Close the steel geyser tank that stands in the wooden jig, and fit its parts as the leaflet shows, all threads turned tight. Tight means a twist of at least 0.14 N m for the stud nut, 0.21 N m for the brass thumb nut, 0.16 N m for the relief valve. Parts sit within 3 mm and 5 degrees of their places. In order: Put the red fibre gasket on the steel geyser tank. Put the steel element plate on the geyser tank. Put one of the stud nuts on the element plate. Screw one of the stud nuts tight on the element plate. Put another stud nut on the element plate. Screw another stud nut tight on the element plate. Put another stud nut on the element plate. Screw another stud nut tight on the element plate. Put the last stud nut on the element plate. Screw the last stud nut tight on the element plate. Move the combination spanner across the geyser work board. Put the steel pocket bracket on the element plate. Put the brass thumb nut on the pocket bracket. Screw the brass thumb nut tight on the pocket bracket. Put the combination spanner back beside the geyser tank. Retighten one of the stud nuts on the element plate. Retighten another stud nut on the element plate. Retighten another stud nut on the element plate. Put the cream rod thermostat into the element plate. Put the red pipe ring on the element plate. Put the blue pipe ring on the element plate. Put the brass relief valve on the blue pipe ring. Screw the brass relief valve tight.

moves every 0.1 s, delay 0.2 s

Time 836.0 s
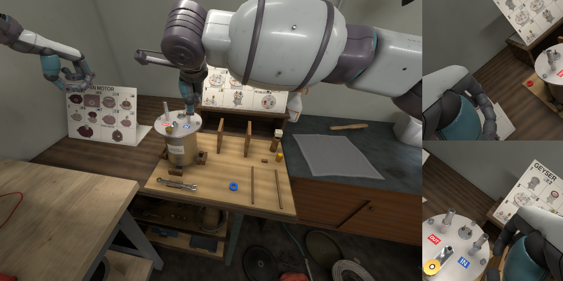C540 R488565371500600501503499600011t524536633i526580635m508554593e598522310 L397551371500600500463500407000t524451633i529435635m509446585e332534256 E511540

R506534513500499500500
R501531505
R500525501
R500514499
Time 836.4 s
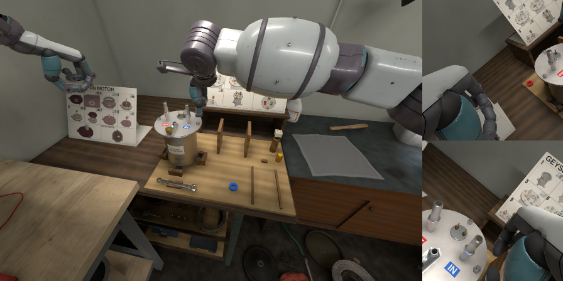C540 R491577378500600499500501600011t524536633i526580635m508555593e599529310 L397552371500600500463500407000t524451633i529435635m509446585e332534255 E511540

hold
R500500500
hold
hold
hold
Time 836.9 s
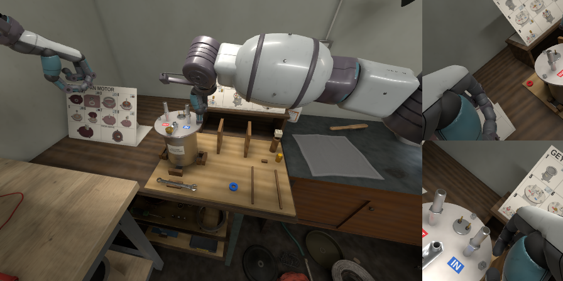C540 R491581378500600500500500600011t524536633i526580635m508555593e600532310 L398552371500600500463500407000t524451633i529435635m509446585e332534256 E511540

R496506502501502500500
R494512504501503500500e492503504
R494516504e494503503
R497514502500501500500e496505502
R500508500 Lt501498499
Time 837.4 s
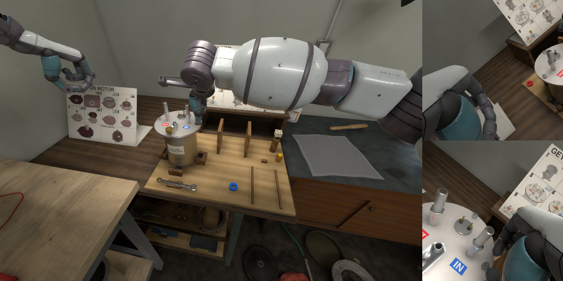C540 R489584379500600500502500600011t524536633i526580635m508555593e597532311 L397551371500600500463500407000t524451633i529435635m509446585e332534256 E511540

hold
R501500500
hold
hold
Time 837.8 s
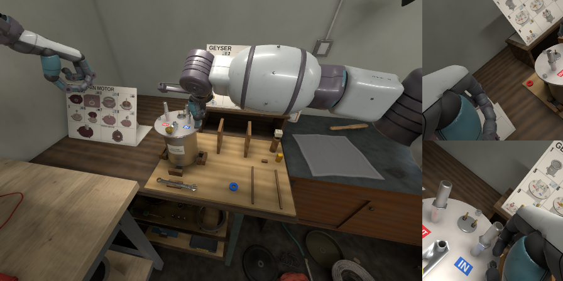C540 R489587379500600500503500600011t524536633i526580635m508555593e597534312 L397551371500600500463500407000t524451633i529435635m509446585e332534256 E511540

R499502500
R500504500
R500505500
R500504501
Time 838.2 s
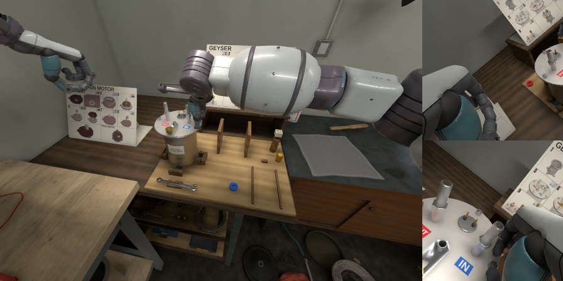C540 R489588379500600500503500600011t524536633i526580635m508555593e597534312 L398552371500600500463500407000t524451633i529435635m509446585e332534256 E511540

R500504500
R500505500
R500500500
Ri499501501
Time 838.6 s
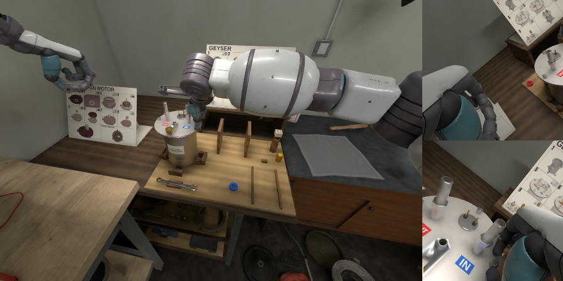C540 R489589380500600501503499600011t524536633i526579635m508555593e597535312 L398551371500600500463500407000t524451633i529435635m509446585e332534256 E511540

hold
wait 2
Lt500499500i500501500
Rt500503500i500498500
R500500501t500505500i501495500
